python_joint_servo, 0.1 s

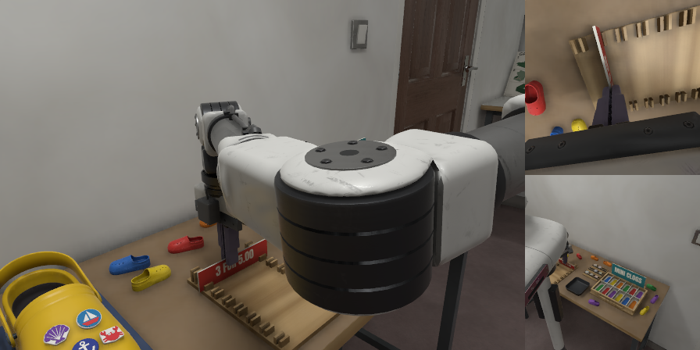R joints -61 85 93 113 -84 -90 61, 694 37 46, 0 0 -100, -93 38 0, 2. Torso joints 629. Base. Camera 403 514 385, 40 -85 -33, -91 -41 -3
arm.servo_j([-1.067, 1.485, 1.617, 1.968, -1.473, -1.565, 1.056])
arm.gripper.move(0.002)
torso.move(0.629)
base.move(0.000, 0.000, 0.000)

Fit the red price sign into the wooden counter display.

arm.servo_j([-1.067, 1.492, 1.604, 1.970, -1.485, -1.575, 1.055])
arm.gripper.move(0.000)
